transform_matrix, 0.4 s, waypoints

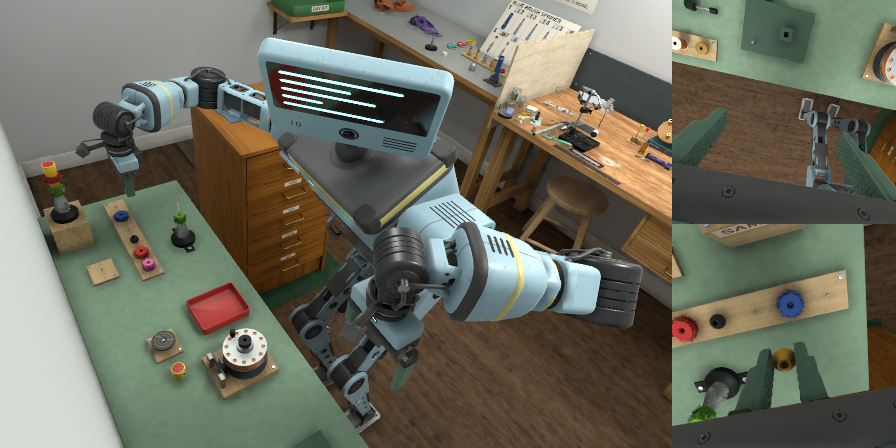R 506 -437 113, 1 -1 -100, 1 -100 1, 22. L 347 378 296, 0 0 -100, 0 -100 0, 110. Base. Camera 705 660 944, -49 -57 -66, -82 57 11
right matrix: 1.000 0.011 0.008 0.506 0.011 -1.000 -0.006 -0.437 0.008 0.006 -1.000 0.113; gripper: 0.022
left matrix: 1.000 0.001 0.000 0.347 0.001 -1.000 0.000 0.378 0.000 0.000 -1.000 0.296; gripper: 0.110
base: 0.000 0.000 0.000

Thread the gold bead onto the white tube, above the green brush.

right matrix: 1.000 0.011 0.004 0.467 0.011 -1.000 -0.002 -0.363 0.004 0.002 -1.000 0.159; gripper: 0.017
left matrix: 1.000 0.001 0.001 0.347 0.001 -1.000 0.000 0.379 0.001 0.000 -1.000 0.296
